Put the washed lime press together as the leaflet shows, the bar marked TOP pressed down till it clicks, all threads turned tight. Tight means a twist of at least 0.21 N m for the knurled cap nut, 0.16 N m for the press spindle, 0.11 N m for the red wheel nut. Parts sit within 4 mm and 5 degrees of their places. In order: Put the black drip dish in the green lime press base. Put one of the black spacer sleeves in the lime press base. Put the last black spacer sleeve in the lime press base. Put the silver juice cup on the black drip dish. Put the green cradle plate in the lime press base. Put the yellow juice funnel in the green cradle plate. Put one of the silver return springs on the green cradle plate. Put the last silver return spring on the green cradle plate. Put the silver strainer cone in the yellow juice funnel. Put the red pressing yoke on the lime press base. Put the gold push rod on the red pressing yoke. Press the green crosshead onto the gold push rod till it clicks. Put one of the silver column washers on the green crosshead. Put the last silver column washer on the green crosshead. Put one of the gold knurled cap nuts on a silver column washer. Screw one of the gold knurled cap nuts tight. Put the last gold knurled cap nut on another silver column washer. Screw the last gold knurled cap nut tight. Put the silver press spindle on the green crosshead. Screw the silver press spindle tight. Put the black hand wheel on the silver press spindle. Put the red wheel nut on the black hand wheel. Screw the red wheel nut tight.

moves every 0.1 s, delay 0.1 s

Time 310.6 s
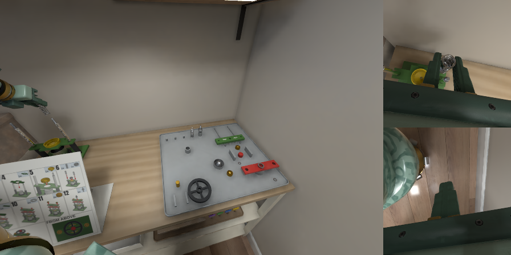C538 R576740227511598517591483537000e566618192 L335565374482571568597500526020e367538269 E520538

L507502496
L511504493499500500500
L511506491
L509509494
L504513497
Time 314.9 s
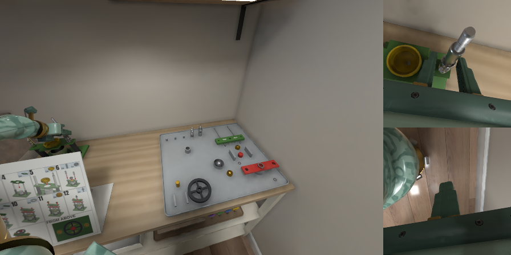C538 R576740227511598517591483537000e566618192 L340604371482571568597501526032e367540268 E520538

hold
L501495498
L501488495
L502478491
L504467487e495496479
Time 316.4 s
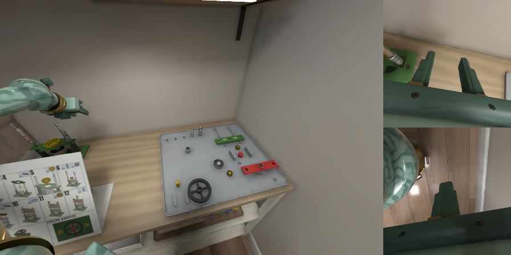C538 R576740227511598517591483537000e566618193 L374577376483571568597500524040e366537267 E520538

L554503522501501500500
L554504522
L554505521500502500500
L554505520
L554505520
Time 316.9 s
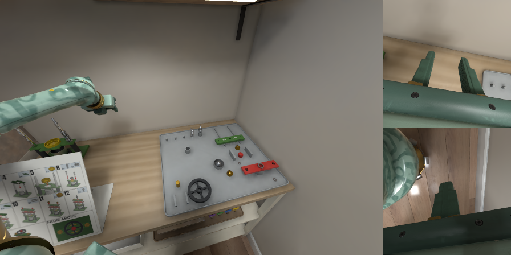C538 R576740227511598517591483537000e566618193 L402580388484571568598500522040e374543286 E520538

L554505520501501500500
L554506519
L554507518500502500500
L555508517e535508531
L555508516e537505529
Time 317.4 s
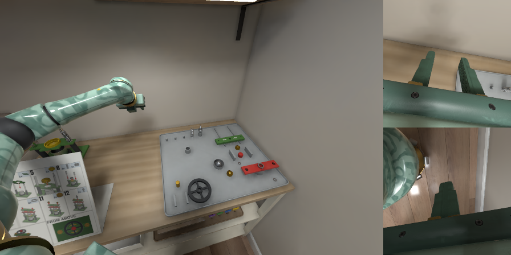C538 R576740227511598517591483537000e566618193 L430583398486571569598500520040e389550304 E520538

L555507516501501500500
L555508515501502500500
L555510513500502500500
L555511512500502500500
L555513511501503500500
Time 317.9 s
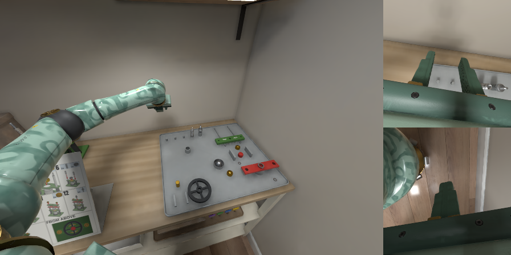C538 R576740227511598517591483537000e566618192 L459588407487571569598500518040e411553318 E520538

L555514510501503500500
L554518508501503500500
L553522506500503499500
L548529502500504499500
L542537500501504500500
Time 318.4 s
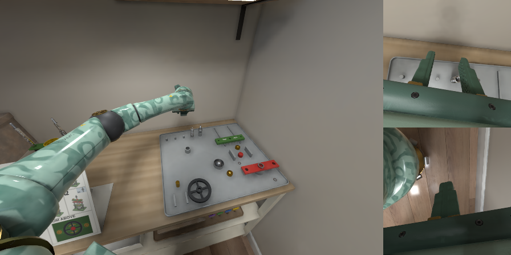C538 R576740227511598517591483537000e566618192 L487597411491571569599500513040e436557324 E520538

L530542498501504500500
L518541498501504500500
L507531498500504499500
L501516499500502499500
hold
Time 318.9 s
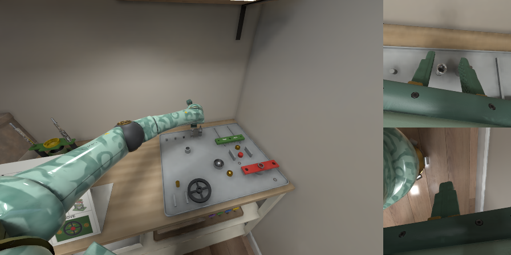C538 R576740227511598517591483537000e566618192 L498615411495571570600500507040e450565322 E520538

hold
hold
L499512500
L498525501
L499530500
L500526500
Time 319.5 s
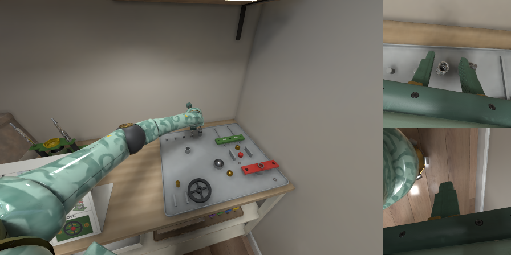C538 R576740227511598517591483537000e566618192 L498621411496571570600500507040e452567321 E520538

L500519499
L500512499
L499506500
hold
hold
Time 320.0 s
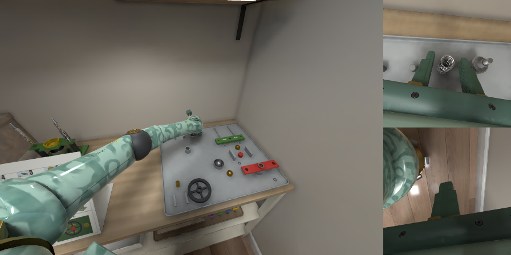C538 R576740227511598517591483537000e566618192 L498630411495571570600500507040e456571319 E520538

L501499499500500500497
L500499499500500500496
L500499500500500500497
hold
L500499500500500500497
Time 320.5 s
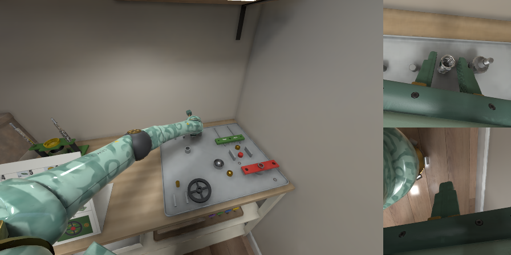C538 R576740227511598517591483537000e566618192 L498630411495571570600500507034e456571319 E520538

hold
L500500499500500500497
hold
L500500500500500500497
L500499500
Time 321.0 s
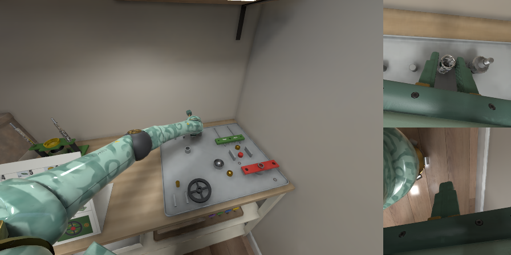C538 R576740227511598517591483537000e566618192 L498630411495571570600500507028e456571319 E520538

L500499500500500500497
hold
L500499499500500500497
hold
L500499500500500500497
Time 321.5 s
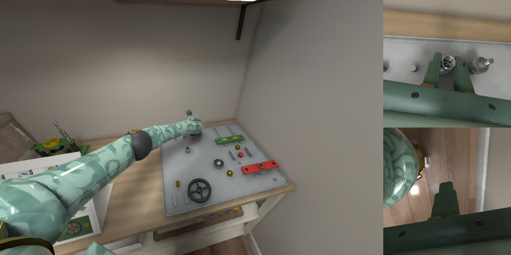C538 R576740227511598517591483537000e566618192 L498630411495571570600500507020e456571319 E520538

L499494500
L500488500
L499480500500500500496
L500477500500500500508e490488506
L500483500
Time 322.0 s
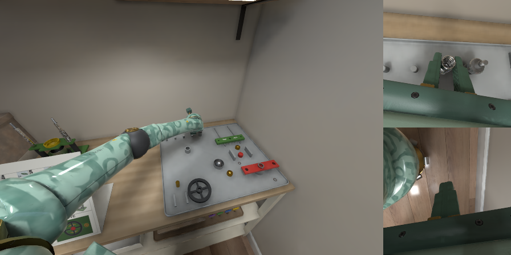C538 R576740227511598517591483537000e566618192 L498626411495571570600500507020e454569320 E520538

hold
hold
hold
hold
hold
L487486503500496500500
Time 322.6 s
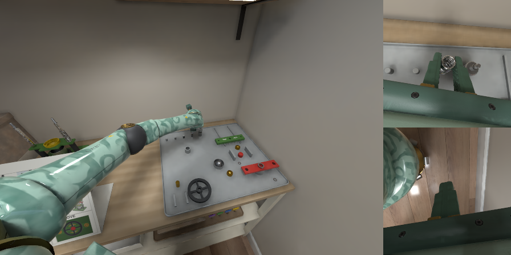C538 R576740227511598517591483537000e566618192 L498621411495571570600500507020e452567321 E520538

L473472507500493500500
L460466508500492500500
L453469507500493500500
L448473506500493500500
L446475504500493500500
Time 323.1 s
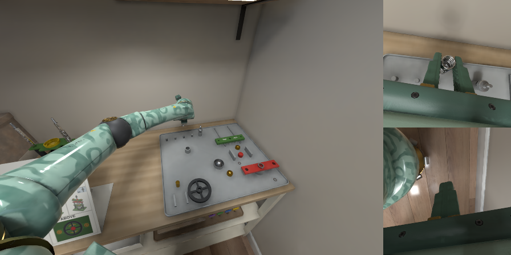C538 R576740227511598517591483537000e566618192 L481608414488571569598500518020e441562323 E520538

L445476502500493501500
L445477500500494501500
L444479498500494500500
L444480496500494500500e461488491
L444481495500495500500e462486489
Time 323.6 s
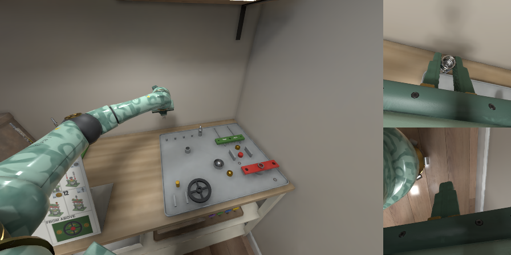C538 R576740227511598517591483537000e566618192 L452597414480571568596500529020e420557321 E520538

L444482494500495500500e464489487
L444482492500495500500
L445484490499495500500
L445484490500495500500
L445484489500495500500
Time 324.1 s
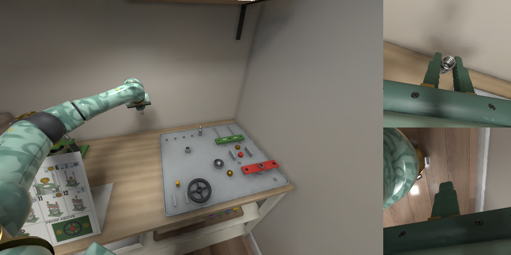C538 R576739227511598517591483537000e566618192 L423587410474571566593500537020e401552313 E520538

L445485487500495500500
L445485486500495500500
L445486486500495500500
L445486485499496500500
L445486484499496501500
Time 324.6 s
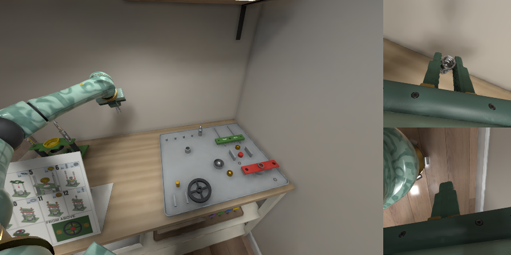C538 R576739227511598517591483537000e566618192 L394580403469571563589499545020e386548302 E520538

L445486483500495501500
L446487482500495500500
L446488481500495500500
L446488480500496500500
L447488480500496500500
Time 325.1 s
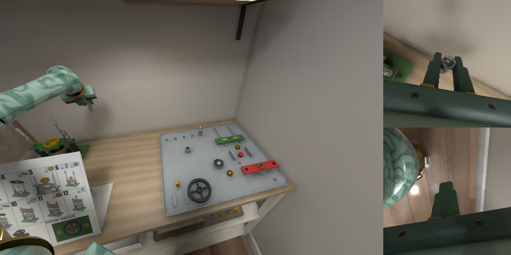C538 R576739227511598517591483537000e566618192 L366573393463571560585500552020e377544290 E520538

L447489479500496500500
L447490478500495500500
L447490478500495501500
L447490477500496501500
L447491476501496500500
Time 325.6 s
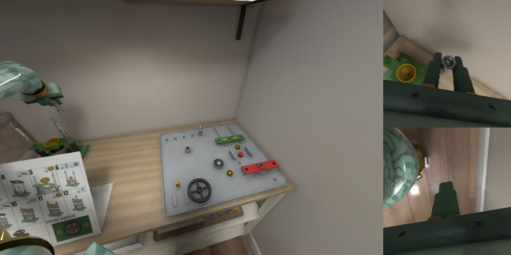C538 R576739227511598517591483537000e566618192 L338568382459571557581500558020e371540280 E520538

L447491475501495500500
L448492475500495500500
L449493474500495501500
L452494475500495501500
L456496476500494500500
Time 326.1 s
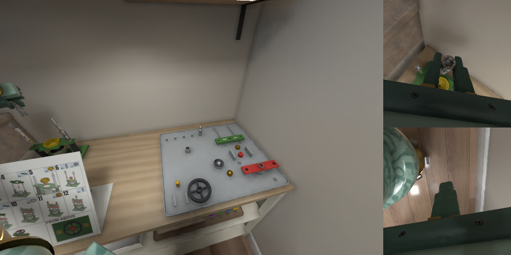C538 R576739227511598517591483537000e566618192 L311564368454571554576500565020e369539276 E520538

L465500481500494500500
L475503486500495501500
L487503492500497501500
hold
hold
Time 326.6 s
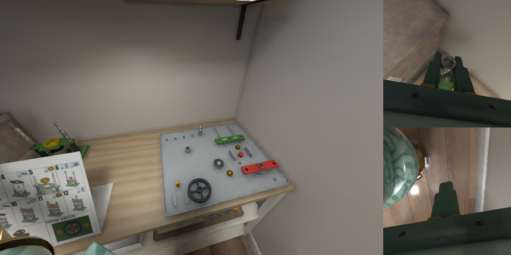C538 R576739227511598517591483537000e566618192 L297565360450571550571500570020e370539278 E520538

hold
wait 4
L506500501
L512502500
L513504499501500500500
L512507499
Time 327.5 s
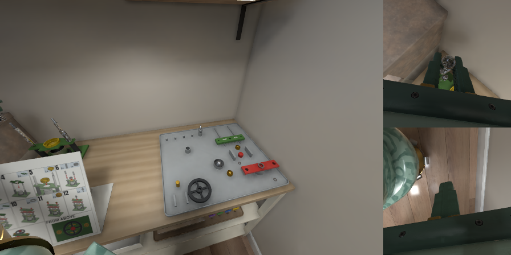C538 R576739227511598517591483537000e566618192 L299566361450571550571500570020e369538275 E520538

L508512500
L503515500
L501514500
L500512499
L500507499
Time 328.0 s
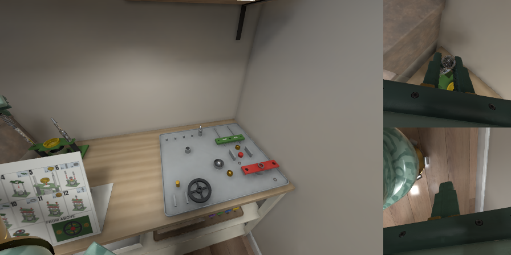C538 R576739227511598517591483537000e566618192 L303572361450570551571500570020e368538271 E520538

hold
hold
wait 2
L500502500
L501503500
hold
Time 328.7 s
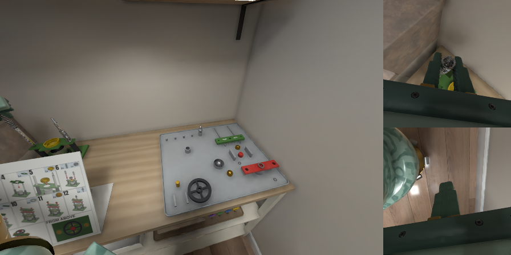C538 R576739227511598517591483537000e566618192 L303574361450570551571500570020e368538271 E520538

L500501499
L500501499
L500502499
L500504500
L500504500
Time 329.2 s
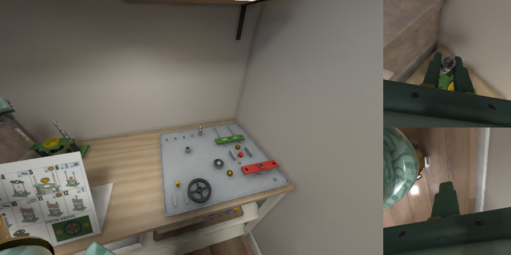C538 R576739227511598517591483537000e566618192 L303575361450570551571500570020e367538271 E520538

hold
hold
L500499499
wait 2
L500508500
L500517500
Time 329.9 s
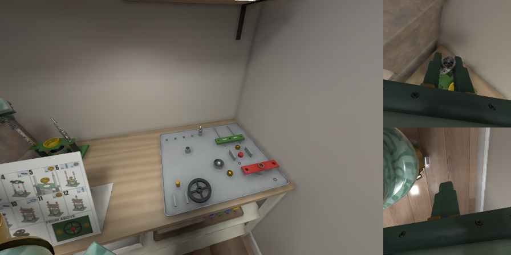C538 R576739227511598517591483537000e566618192 L303576361450570551571500570020e368538271 E520538

L500525500
L500529499
L501531499
L501530499
L501528499
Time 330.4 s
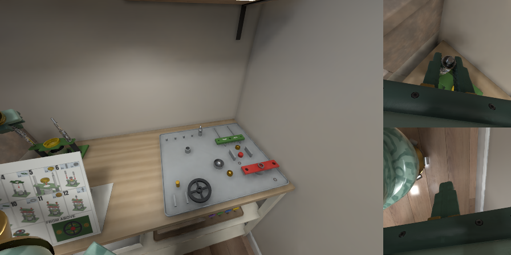C538 R576739227511598517591483537000e566618192 L303589361450570551571500570020e368539272 E520538

L501524499
L500519498
L501515498
L501511498
L501508499
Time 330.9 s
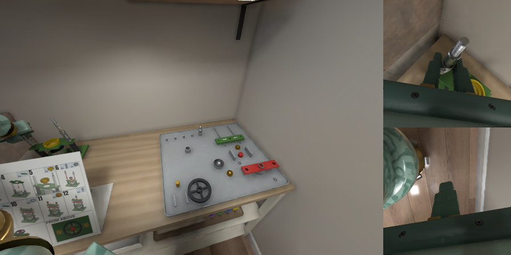C538 R576739227511598517591483537000e566618192 L303601361450570551571499570020e369542275 E520538

hold
hold
hold
L500499499
hold
hold
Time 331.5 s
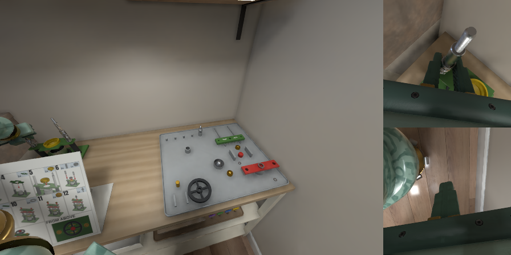C538 R576739227511598517591483537000e566618192 L303603361450570551571500570020e369543276 E520538

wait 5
L500499500500500500512
hold
hold
hold
L501498499
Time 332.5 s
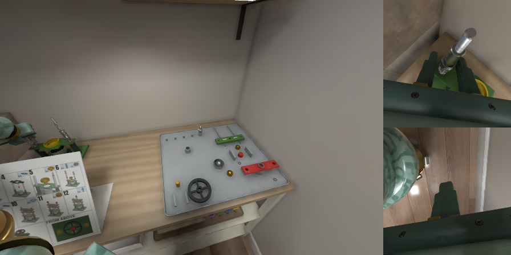C538 R576739227511598517591483537000e566618192 L303603361450570551571500570032e369543276 E520538

L503492496
L505484494
L508472491
L513462491498501498532
L520454494493506494500
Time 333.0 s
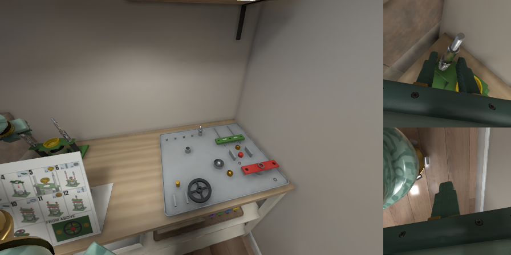C538 R576739227511598517591483537000e566618192 L305595358450570551571500570032e368539271 E520538

L529453499488511489500
L542463506486513488500
L553474512485513489500
L559485515487511491500
L561493515488509492500
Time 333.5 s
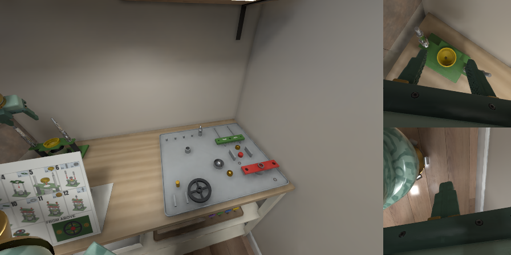C538 R576739227511598517591483537000e566618192 L325576360472587541583500556064e367536270 E520538

L561500514490508493500
L561503513491507494500
L561505512492506495500
L562507511492506496500
L562508509493506497500
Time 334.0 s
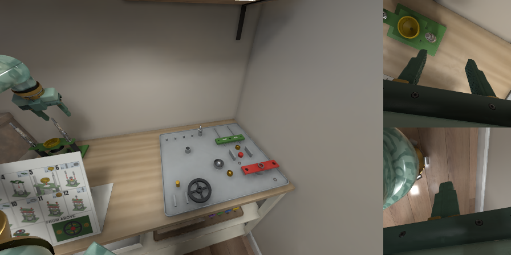C538 R576739227511598517591483537000e566618192 L356577367485594529589500545064e371540280 E520538

L562509508493505497500
L561509507494504497500
L561510506494504497500
L560510504495504497500e514506520
L560511503495504498500
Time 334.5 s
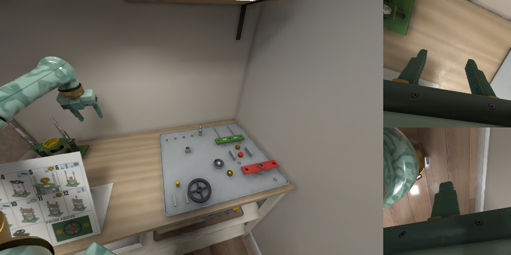C538 R576739227511598517591483537000e566618192 L388581371492598520593500538064e377545291 E520538

L560510502496503498500
L560511501496503498500
L559510500496503498500
L559511499496502498500
L560511498496502499500
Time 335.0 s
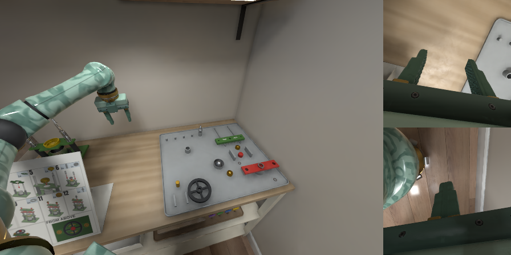C538 R576739227511598517591483537000e566618192 L419587373496599513594500533064e387549302 E520538

L559511497497502499500
L559511496497503499500
L559511495497502499500
L559510494498502499500
L559510493498502498500
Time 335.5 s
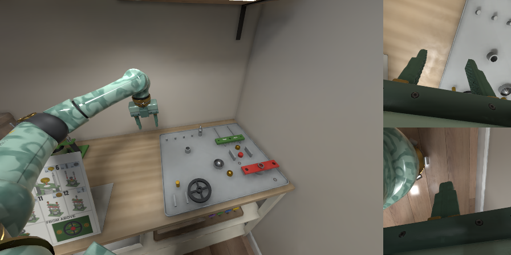C538 R576739227511598517591483537000e566618192 L450593371497600507596501529064e402553314 E520538

L558511492498502498500
L558512491498501499500
L558512490498501499500
L558512489
L557513489499501499500
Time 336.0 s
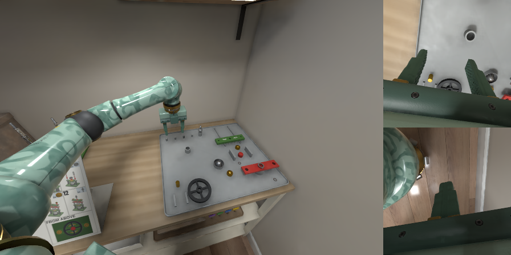C538 R576740227511598517591483537000e566618192 L480600367499600503596500527064e422556322 E520538

L557513488499502499500
L556514487
L556516486499501499500
L555518485
L553521484
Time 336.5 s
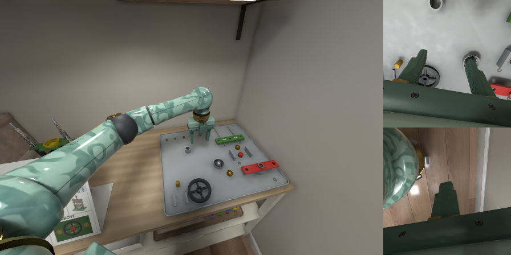C538 R576740227511598517591483537000e566618192 L510608361500600501597500525064e446559324 E520538

L550526484500501500500
L545531485
L532534489500500499500
L517533493
L506521498
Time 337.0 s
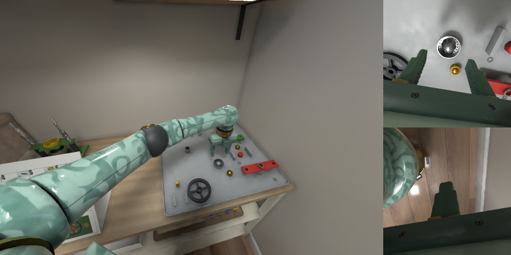C538 R576740227511598517591483537000e566618192 L532623354499600499597501525064e470564317 E520538

L501508500
hold
hold
hold
hold
hold
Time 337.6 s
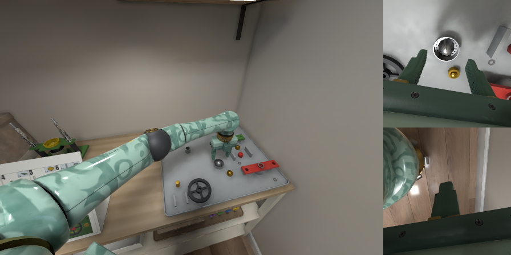C538 R576740227511598517591483537000e566618192 L533626354500600500597500524064e472567315 E520538

L499500500
hold
L499499500
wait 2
L500507499
L500518498
L500524497
L500524498
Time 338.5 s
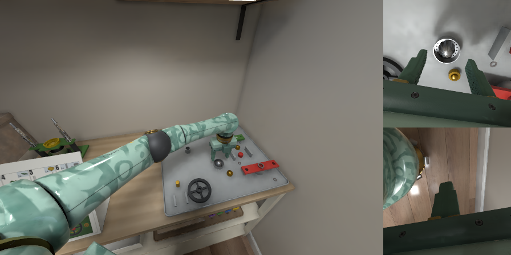C538 R576740227511598517591483537000e566618192 L533630354500600500597500524064e472568315 E520538

L500519499
L500513500
L500507500
hold
hold
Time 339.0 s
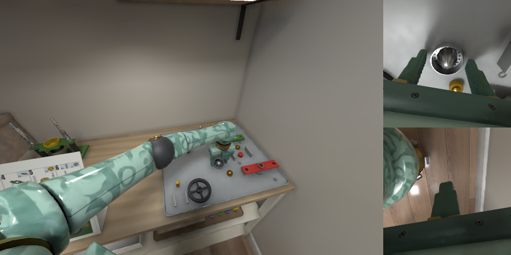C538 R576740227511598517591483537000e566618192 L533639353500600500597500524064e475572312 E520538

L500499500500500500497
hold
L500499500500500500497
hold
L499499500500500500497
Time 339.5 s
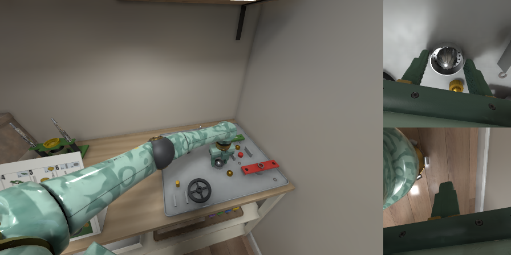C538 R576740227511598517591483537000e566618192 L533639353500600500597500524058e475572312 E520538

hold
L500500500500500500497
hold
L500500499500500500497
hold
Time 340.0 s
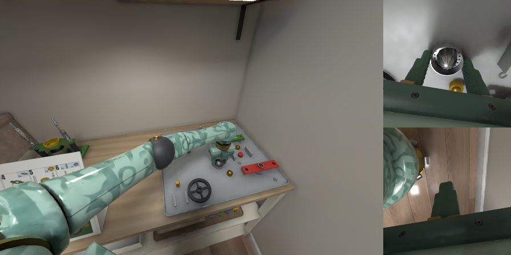C538 R576740227511598517591483537000e566618192 L533639353500600500597500524052e475572312 E520538

hold
L500497500
L500492500
L500486500
L500482500
L499484500
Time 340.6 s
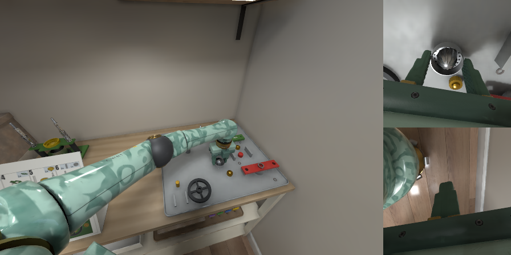C538 R576740227511598517591483537000e566618192 L533635353500600500597500524052e474571313 E520538

hold
hold
hold
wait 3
L500499499
hold
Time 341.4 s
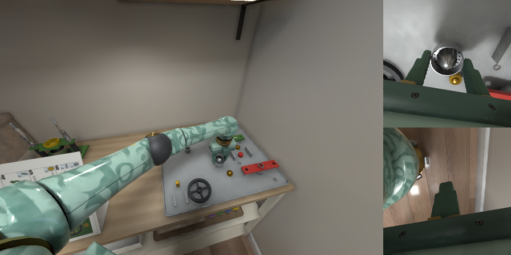C538 R576740227511598517591483537000e566618192 L533632353500600500597500525052e473570314 E520538

hold
L498498501
L486490507
L473480514e471492515
L461475519500499500500
L455475520
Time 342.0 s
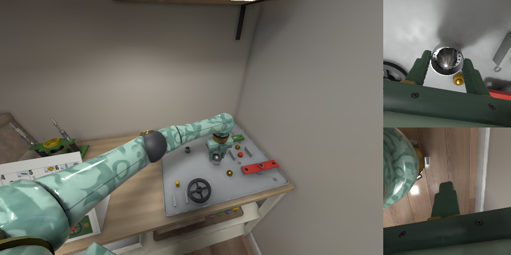C538 R576739227511598517591483537000e566618192 L527628356500600500597500524052e466568317 E520538

L452476520
L451477519500499500500
L450477518
L450478517
L449478516
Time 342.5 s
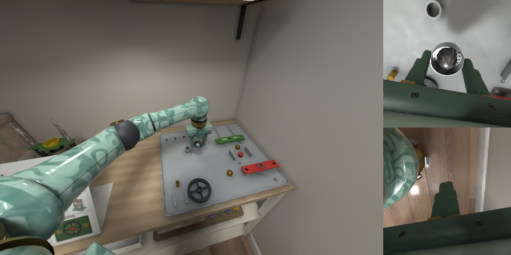C538 R576739227511598517591483537000e566618191 L503616366500600501597500526052e445564323 E520538

L449478515499499500500
L448479513
L448479512
L448479511
L448479510500499501500
